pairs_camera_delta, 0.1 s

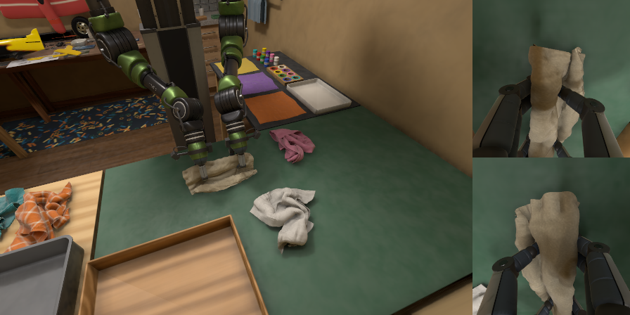R -117 61 759, 4 71 70, -32 -66 69, 15, tips 0 -17 145, 12 16 146, -12 16 146. L 8 26 787, 3 71 70, 34 65 -68, 0, tips 0 8 143, 12 -8 145, -12 -9 145. Base. Camera 600, -4 -71 -70

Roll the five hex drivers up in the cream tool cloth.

R: position x=+0 y=-6 z=-6 grip=-15 thumb thumb_x=+0 thumb_y=+11 thumb_z=-4 index index_x=+0 index_y=-8 index_z=-2 middle middle_x=+0 middle_y=-9 middle_z=-3 | L: position x=+0 y=-5 z=-5 thumb thumb_x=+0 thumb_y=-6 thumb_z=-2 index index_x=+0 index_y=+6 index_z=-2 middle middle_x=+0 middle_y=+7 middle_z=-2 | base forward=+0 left=+0 turn_left=+0.0
